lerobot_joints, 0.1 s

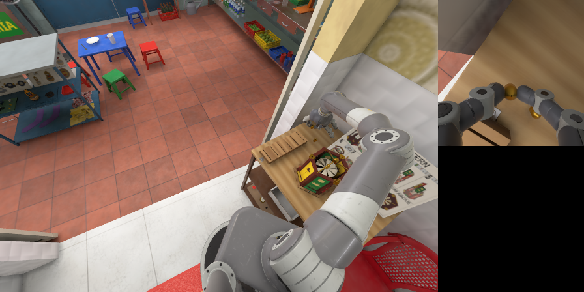R joints 26 79 49 59 127 -58 -45, 858 -74 76, 27 -7 -96, -6 -100 6, 12, tips 0 -19 175, 30 117 163, 0 16 177, -30 117 163. Torso joints 859. Base. Camera 23 184 925, 47 22 -86, 41 -91 -1
{"j1.pos": 26.4, "j2.pos": 78.6, "j3.pos": 48.8, "j4.pos": 58.8, "j5.pos": 127.4, "j6.pos": -57.9, "j7.pos": -45.0, "grip.pos": 8, "thumb_x.pos": 0.0, "thumb_y.pos": -19.3, "thumb_z.pos": 175.0, "index_x.pos": 30.3, "index_y.pos": 116.8, "index_z.pos": 163.2, "middle_x.pos": 0.0, "middle_y.pos": 16.4, "middle_z.pos": 177.0, "ring_x.pos": -30.3, "ring_y.pos": 116.7, "ring_z.pos": 163.4, "t1.pos": 858.7, "forward.pos": 0.0, "left.pos": 0.0, "turn_left.pos": 0.0}

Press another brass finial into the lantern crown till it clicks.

{"j1.pos": 28.2, "j2.pos": 74.0, "j3.pos": 50.8, "j4.pos": 61.8, "j5.pos": 130.1, "j6.pos": -61.3, "j7.pos": -44.8, "grip.pos": 0, "thumb_x.pos": 0.0, "thumb_y.pos": 1.2, "thumb_z.pos": 166.1, "index_x.pos": 30.3, "index_y.pos": 108.9, "index_z.pos": 168.7, "middle_x.pos": 0.0, "middle_y.pos": -13.2, "middle_z.pos": 162.2, "ring_x.pos": -30.3, "ring_y.pos": 108.9, "ring_z.pos": 168.8, "t1.pos": 858.7, "forward.pos": 0.0, "left.pos": 0.0, "turn_left.pos": 0.0}
